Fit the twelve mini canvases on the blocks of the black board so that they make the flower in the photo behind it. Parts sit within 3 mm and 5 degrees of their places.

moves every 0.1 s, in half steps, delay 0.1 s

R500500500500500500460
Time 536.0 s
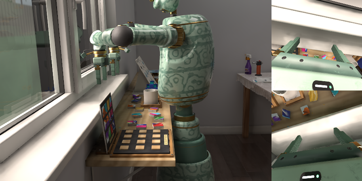C512 R468567696500600500483500402110e494498762 L453566629500600500516500599110e485507563

R503500503500504500500 L505498493500498500500
R509498508500512500500 L511498485500496500500
R519498518500524500500 L523498466500490500500
R528498529500540500500 L534500445500482500500
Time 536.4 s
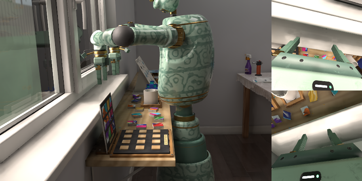C512 R470566698500600500473500404070e495498764 L455566625500600500512500599110e488507560

R540500539500556500500 L545500422500474500500
R550500550500572500500 L558498403500470500500
R553500557501580501500 L564498395500468500500
R557498561501586501500 L567500392499466499500
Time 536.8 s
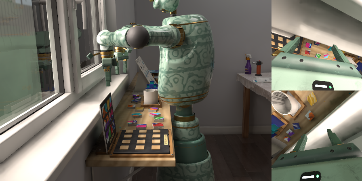C512 R480567708500600500430500428070e501500776 L467566605499600501491499600110e508509545

R559498560500586500500 L566500393499464499500
R556500560499584499500 L563500393499466499500
R551500554500574500500 L558500400499468499500
R540500542501560499500 L550498418499474499500
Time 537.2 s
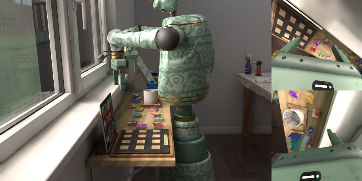C512 R492566720499600499402499481070e512504789 L480566583499600501466499594110e536512536

R529502530501544499500 L536500438499480499500
R519500521501530499500 L522500459499488499500
R509500510500516500500 L513500478499494499500e520508501
R503500503
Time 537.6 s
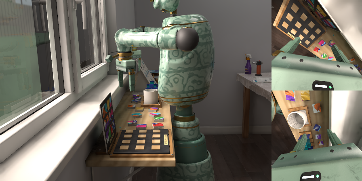C512 R496567725500600500400500505070e517505794 L486566573500600500457500590110e548513535

hold
hold
R502486511
R503474527
R504474550
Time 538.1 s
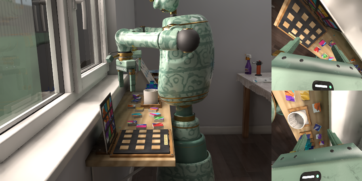C512 R496565727499600500400499505070e519504796 L486566573500600500457500590110e548513535

R506482573501500499500
R509490597
R508496614
R509504624
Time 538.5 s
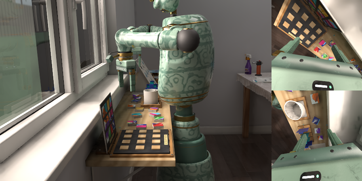C512 R497561744500600500400500505070e539504806 L486566573500600500457500590110e548513535

R510510625
R509530621
R506554615
R505576595
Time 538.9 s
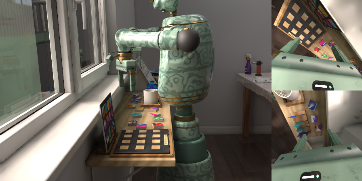C512 R499566770500600499400500505070e560509811 L486566573500600500457500590110e548513535

R506592575
R503596546
R500598524
R498600510
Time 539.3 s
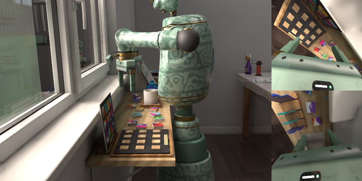C512 R500585784500600500400500505070e563513811 L486566573500600500457500590110e548513535

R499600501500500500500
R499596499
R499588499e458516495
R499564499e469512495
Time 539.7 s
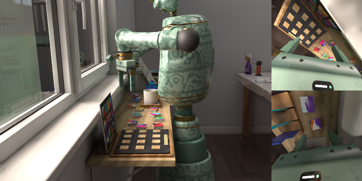C512 R500606784501600500400501505070e556517810 L486566573500600500457500590110e548513535

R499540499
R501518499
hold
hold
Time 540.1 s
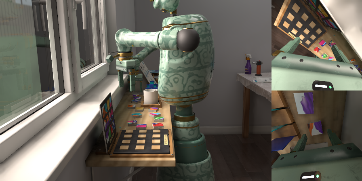C512 R500614784500600500400500505070e553518810 L486566573500600500457500590110e548513535

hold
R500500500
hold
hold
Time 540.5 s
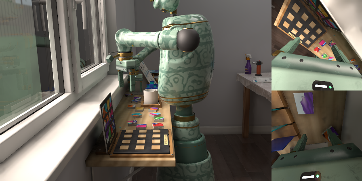C512 R500614784500600500400500505070e553518810 L486566573500600500457500590110e548513535

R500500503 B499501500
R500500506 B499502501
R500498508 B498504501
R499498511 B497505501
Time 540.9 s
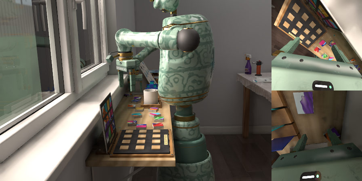C512 R500614784500600500400500505070e554518809 L487566573500600500457500590110e549513534

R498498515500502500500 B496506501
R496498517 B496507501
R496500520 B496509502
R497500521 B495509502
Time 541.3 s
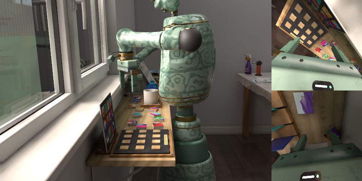C512 R500614785500600500400500506070e555518805 L488566569500600500456500590110e550513531

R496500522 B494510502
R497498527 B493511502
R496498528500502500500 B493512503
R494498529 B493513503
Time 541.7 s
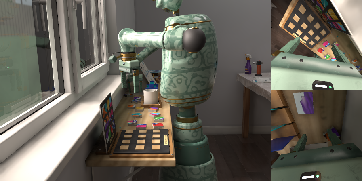C512 R500614785500600500400500505070e557518800 L491566564500600500456500590110e553513526

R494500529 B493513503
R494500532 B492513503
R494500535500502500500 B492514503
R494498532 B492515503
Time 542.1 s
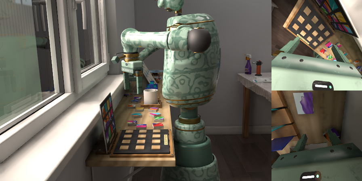C512 R500614785500600500400500505070e558518794 L494566557500600500455500589110e557513519

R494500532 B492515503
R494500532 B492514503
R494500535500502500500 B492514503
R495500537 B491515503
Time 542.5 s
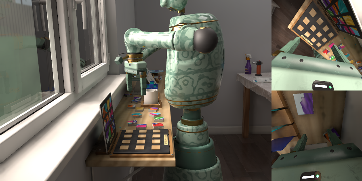C512 R499614785500600500400500505070e558518787 L497566549500600500454500589110e561513512

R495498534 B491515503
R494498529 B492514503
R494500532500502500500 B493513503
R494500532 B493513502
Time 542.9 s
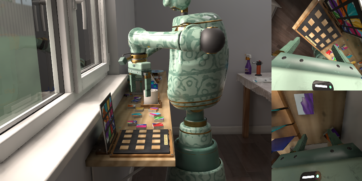C512 R500614784500600500400500505070e559518780 L501566542500600500453500588110e565513506

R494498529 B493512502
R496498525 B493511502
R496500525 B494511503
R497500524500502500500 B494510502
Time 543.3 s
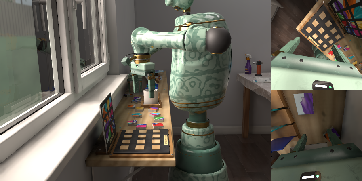C512 R500614785500600500400500505070e558519774 L504566536500600500453500588110e568513500

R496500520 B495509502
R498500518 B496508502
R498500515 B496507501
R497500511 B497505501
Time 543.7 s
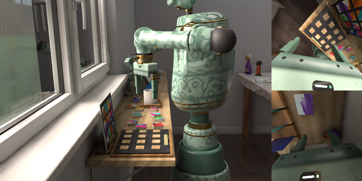C512 R500614784501600500400501505070e558519770 L506566532500600500452500588110e570513496

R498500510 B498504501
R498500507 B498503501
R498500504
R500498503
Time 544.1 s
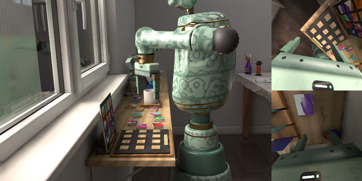C512 R500614784501600500400501505070e558520768 L507566530500600500452500588110e571513495

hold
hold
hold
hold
